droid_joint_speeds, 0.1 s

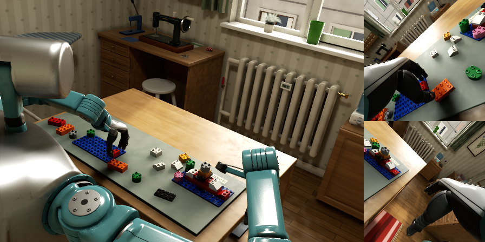R joints 116 87 -92 119 -103 70 -146, 480 -403 163, 0 0 -100, 100 0 0, 96, tips 15 -12 123, 21 106 124, 4 106 125. L joints 92 39 -85 123 47 -94 89, 504 134 76, 1 0 -100, -99 -14 -1, 44, tips 15 -17 124, 21 -76 125, 4 -77 125. Torso joints 234. Camera -208 -617 750, 73 50 -47, 61 -79 9

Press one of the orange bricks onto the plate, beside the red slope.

[0.00, 0.00, 0.00, -0.01, 0.00, -0.01, -0.01, 0.00, 0.000, 0.000, 0.000, 0.000, 0.000, 0.000, 0.000, 0.000, 0.000, -0.08, -0.19, -0.05, -0.01, -0.10, -0.17, 0.24, 0.54, 0.000, 0.000, 0.000, 0.000, 0.000, 0.000, 0.000, 0.000, 0.000, 0.000]
